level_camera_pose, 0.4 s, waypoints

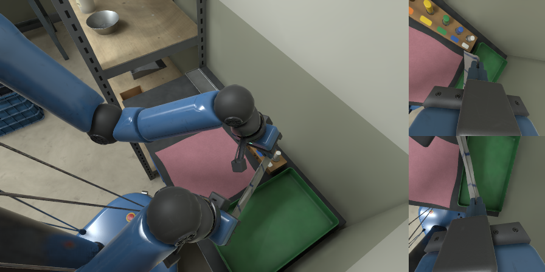R 43 531 120, 40 90 17, 77 -23 -59, 4. L 158 531 292, 48 88 4, 73 -37 -58, 4. Base. Camera 695, -1 84 54, 100 1 0
R511633280540590517577477441004 L540633323548588504573463442004 B500500500

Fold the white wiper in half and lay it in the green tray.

R519633268542590506562476426005 L557633303551586493556460428005
